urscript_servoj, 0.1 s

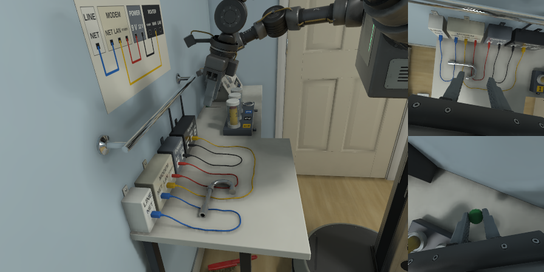R joints 90 13 -129 44 -36 27 -86, 750 -203 101, 26 26 -93, 72 -70 0, 26. L joints 126 43 -118 122 -72 2 -8, 516 302 312, 32 3 -95, 9 -100 0, 46. Torso joints 780. Camera 258 899 528, 39 -80 -45, -92 -39 -10
servoj([1.5732, 0.2203, -2.2549, 0.7757, -0.6289, 0.4763, -1.4937]) # right
rq_move(196) # right
servoj([2.2054, 0.7480, -2.0559, 2.1374, -1.2492, 0.0374, -0.1399]) # left
rq_move(149) # left
set_torso([0.780])

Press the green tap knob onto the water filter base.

servoj([1.5730, 0.3120, -2.2200, 0.7595, -0.6713, 0.5390, -1.6952]) # right
rq_move(222) # right
servoj([2.2057, 0.7478, -2.0557, 2.1406, -1.2494, 0.0362, -0.1368]) # left
